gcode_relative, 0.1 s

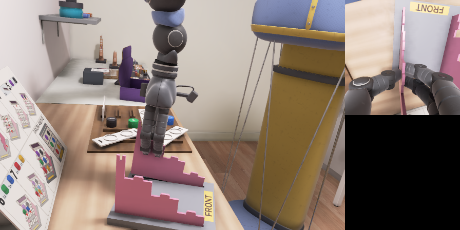R 793 -22 890, 10 1 -100, 77 63 9, 0, tips 0 -12 175, 15 10 177, -15 10 177. Base. Camera 1211 424 1198, -69 -64 -34, -71 70 10

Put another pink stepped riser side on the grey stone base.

G91 G1 X-0.5 Y0.3 Z-1.3 A0.3 B0.3 C0.0 S0.0
